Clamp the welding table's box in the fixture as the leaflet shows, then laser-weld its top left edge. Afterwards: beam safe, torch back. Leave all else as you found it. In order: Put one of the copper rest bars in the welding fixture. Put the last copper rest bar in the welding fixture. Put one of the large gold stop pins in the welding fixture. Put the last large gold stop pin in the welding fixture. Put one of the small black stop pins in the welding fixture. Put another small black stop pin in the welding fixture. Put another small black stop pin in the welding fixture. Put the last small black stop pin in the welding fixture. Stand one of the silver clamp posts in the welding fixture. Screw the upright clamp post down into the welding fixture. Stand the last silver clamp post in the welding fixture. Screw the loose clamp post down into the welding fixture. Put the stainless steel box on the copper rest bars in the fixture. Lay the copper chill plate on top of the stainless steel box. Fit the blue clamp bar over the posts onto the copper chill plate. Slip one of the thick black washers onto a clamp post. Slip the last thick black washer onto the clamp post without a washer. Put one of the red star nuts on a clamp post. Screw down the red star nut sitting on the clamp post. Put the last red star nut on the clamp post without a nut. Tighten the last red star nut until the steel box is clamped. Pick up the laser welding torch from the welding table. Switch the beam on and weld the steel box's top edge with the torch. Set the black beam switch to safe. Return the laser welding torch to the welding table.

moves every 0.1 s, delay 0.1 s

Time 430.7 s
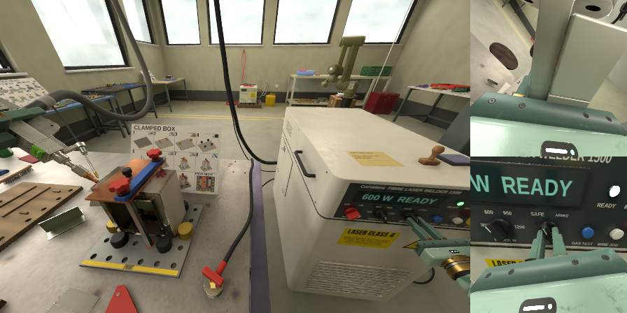C531 R647615336510500600599491490015e632564230 L362536359512502599570429493048e360551233 E509531

R501500498505500551500
R501500498505500552500
R501500498505500552500e500498502
R501500498505500547500
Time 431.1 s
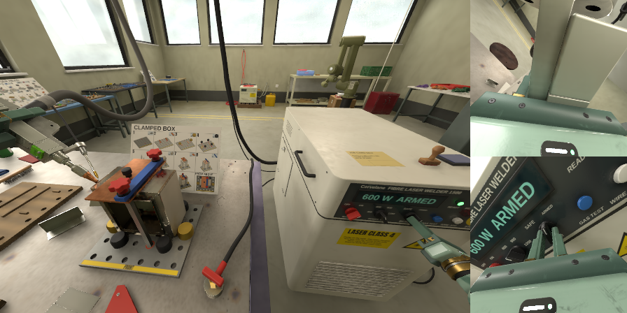C531 R647615336510500600579561492015e632564230 L362536359512502599570429493048e360551233 E509531

R502500498503500531500
R502500498
hold
hold
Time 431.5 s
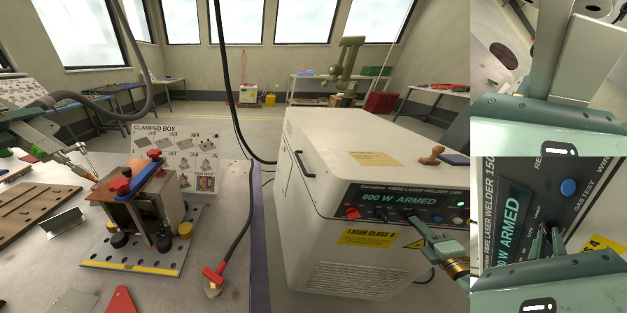C531 R647615336509500600559580494015e632563230 L362536359512502599570429493048e360551233 E509531

hold
hold
L503493497
hold
hold
L503493498
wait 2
L504495497
L506497497
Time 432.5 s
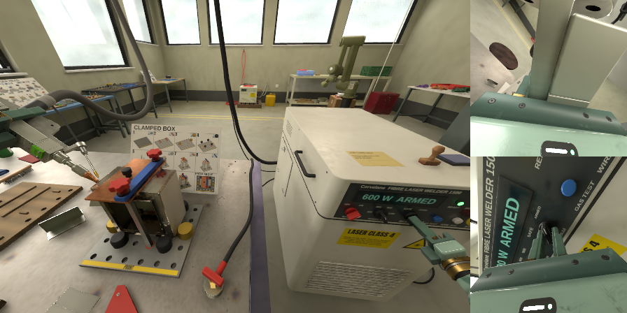C531 R647615336509500600559580494015e632563230 L362536359512502599570429493048e360551233 E509531

L505496496
L503494495
L503495494
L504495494
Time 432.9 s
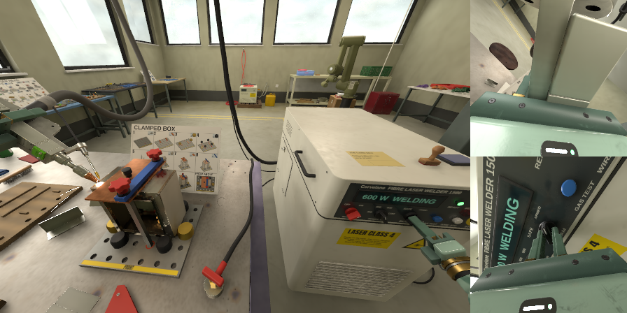C531 R647615336509500600559580494015e632563230 L363537358511502599570429493048e360551232 E509531

L504495494
hold
L505495495
L505495495
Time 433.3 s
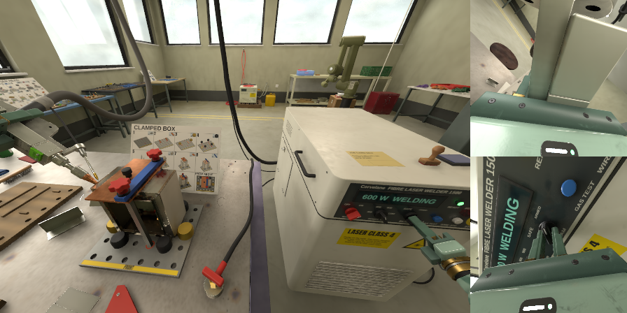C531 R647615336509500600559580494015e633563230 L363537357511501599570429493048e360551231 E509531

L505495494
L505496494
L505496494
L504495495
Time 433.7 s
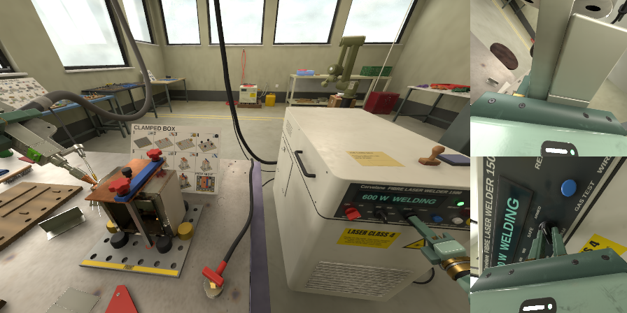C531 R647615336509500600559580494015e633563230 L362536356511501599570429493048e360551230 E509531

L503494496
L502492497
L501492498
L501492498
